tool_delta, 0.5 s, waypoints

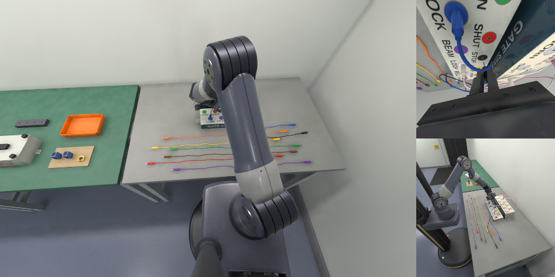R 91 646 571, 58 74 34, -50 0 87, 11. Base. Camera 740, 0 87 50, 100 0 0

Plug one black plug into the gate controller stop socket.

R508500509500501500489 B500500500
